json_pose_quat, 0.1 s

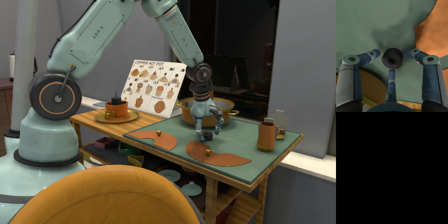R 488 -26 34, 23 5 -97, -80 57 -17, 61, tips 0 -38 146, 33 20 146, -34 19 146. Base. Camera -163 -704 389, 55 79 -28, 82 -57 -1
{"arm": {"position": [0.488, -0.026, 0.034], "rotation": [0.115, -0.462, 0.879, -0.035], "gripper": 0.061, "thumb": [0.000, -0.038, 0.146], "index": [0.033, 0.020, 0.146], "middle": [-0.034, 0.019, 0.146]}, "base": [0.000, 0.000, 0.000]}

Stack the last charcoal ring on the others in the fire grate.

{"arm": {"gripper": 0.056, "thumb": [0.000, -0.034, 0.146], "index": [0.029, 0.018, 0.146], "middle": [-0.030, 0.017, 0.146]}}
